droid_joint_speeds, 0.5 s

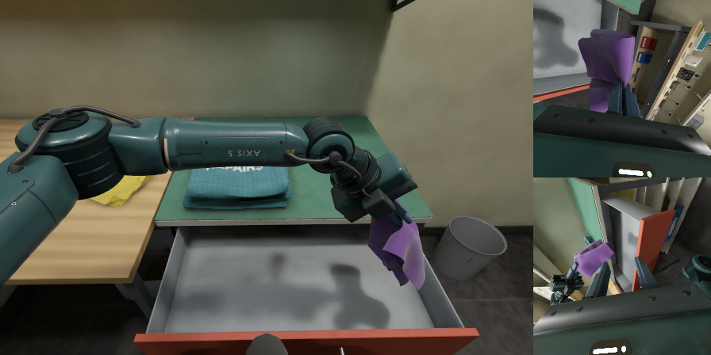R joints -19 121 -79 135 -101 -67 70, 213 -372 878, 80 36 -47, -44 -19 -88, 44. L joints 89 1 -94 85 -84 41 80, 410 -228 960, -1 -71 -70, -1 -70 71, 4. Torso joints 360. Base. Head 0 40. Camera 115 0 1297, 77 0 -64, 0 -100 0

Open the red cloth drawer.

[0.00, 0.00, 0.00, 0.00, 0.00, 0.00, 0.00, 0.60, 0.00, 0.00, 0.00, 0.00, 0.00, 0.00, 0.00, 0.98, 0.000, 0.000, -0.042, -0.001, 0.00, 0.00]
